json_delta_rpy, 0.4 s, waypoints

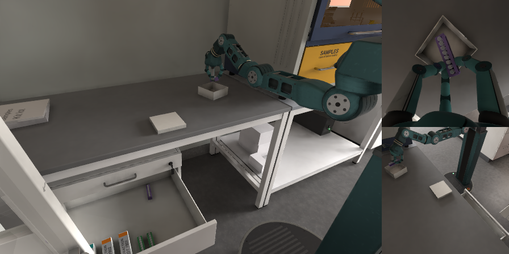R 771 44 959, 19 -15 -97, -89 -45 -11, 12, tips 0 -7 151, 25 14 152, -6 3 150. Camera -228 656 1338, 77 -36 -52, -43 -90 0

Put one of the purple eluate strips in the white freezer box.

{"arm": {"position": {"x": 7.8, "y": -19.8, "z": -9.0}, "rotation": {"roll": -1.0, "pitch": -0.6, "yaw": -2.5}, "grip": 0.00, "thumb": {"thumb_x": 0.0, "thumb_y": 8.7, "thumb_z": -4.5}, "index": {"index_x": -12.9, "index_y": -7.4, "index_z": -5.3}, "middle": {"middle_x": 10.8, "middle_y": -6.1, "middle_z": -7.0}}}
